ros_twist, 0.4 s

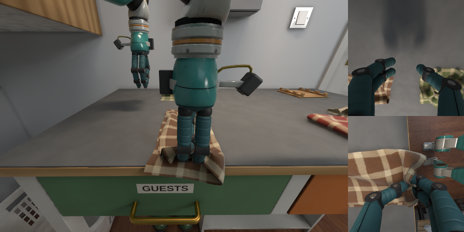R 360 -26 198, -2 1 -100, -100 4 2, 0, tips 0 -3 141, 12 7 145, -12 5 144. L 649 108 268, 0 0 -100, 100 -6 0, 40, tips 0 29 145, 12 -28 147, -12 -28 147. Base. Head 0 25. Camera 191 0 344, 91 0 -42, 0 -100 0

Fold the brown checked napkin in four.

right_twist: {linear: {x: 0.023, y: 0.001, z: -0.002}, angular: {x: 0.00, y: -0.04, z: 0.00}}
right_gripper: {position: 0.000}
right_thumb: {thumb_x: 0.000, thumb_y: 0.003, thumb_z: -0.001}
right_index: {index_x: 0.000, index_y: -0.005, index_z: -0.001}
right_middle: {middle_x: 0.000, middle_y: 0.000, middle_z: 0.000}
left_twist: {linear: {x: 0.000, y: 0.000, z: 0.000}, angular: {x: 0.00, y: 0.00, z: 0.00}}
left_gripper: {position: 0.040}
left_thumb: {thumb_x: 0.000, thumb_y: 0.000, thumb_z: 0.000}
left_index: {index_x: 0.000, index_y: 0.000, index_z: 0.000}
left_middle: {middle_x: 0.000, middle_y: 0.000, middle_z: 0.000}
cmd_vel: {linear: {x: 0.000, y: 0.000}, angular: {z: 0.000}}
head: {pan: 0.00, tilt: 0.00}
